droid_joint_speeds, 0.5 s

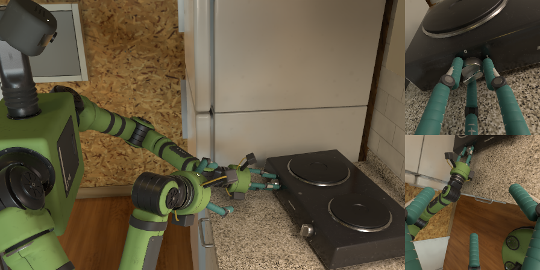R joints 28 31 -6 139 -112 87 26, 440 -85 232, 50 71 -49, 63 -69 -35, 102. L joints 46 41 -70 95 -19 -57 -82, 663 219 46, 95 12 -28, 17 -97 15, 33. Torso joints 748. Camera 352 -833 730, 8 90 -43, 100 -10 -1

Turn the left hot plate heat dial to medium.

[0.01, 0.00, -0.01, 0.00, -0.01, 0.00, 0.01, 0.00, 0.21, 0.03, -0.31, -0.01, 0.01, -0.05, -0.80, 0.77, 0.000]
